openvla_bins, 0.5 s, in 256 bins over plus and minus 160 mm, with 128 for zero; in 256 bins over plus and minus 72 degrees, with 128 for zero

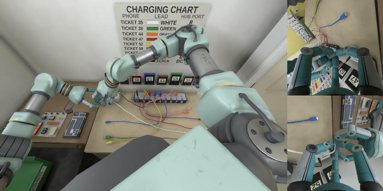R -219 23 580, -53 52 67, -71 -70 -3, 14, tips 0 -15 146, 13 8 147, -13 8 147. L -233 42 604, 78 41 47, -62 49 61, 11, tips 0 12 131, 12 -6 132, -13 -6 132. Base. Head -33 50. Camera 599, 0 -64 -77

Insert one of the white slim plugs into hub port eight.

128 128 128 128 128 128 0 128 128 128 123 125 128 129 128 128 128 128 128 128 128 128 0 128 128 128 128 128 128 128 128 128 128 128 128 128 128
